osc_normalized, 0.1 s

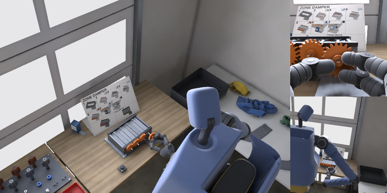R 494 -327 59, 99 -10 6, -9 -99 -7, 7, tips 0 -17 159, 15 14 161, -15 11 160. Base. Camera -164 689 1736, 42 -55 -72, -76 -64 5

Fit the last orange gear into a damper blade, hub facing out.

[0.016, -0.002, 0.007, 0.011, 0.017, 0.021, 0.94, 0.000, 0.000, 0.000, 0.000, 0.000, 0.000, 0.000, 0.000, 0.000, 0.000, 0.000, 0.000]
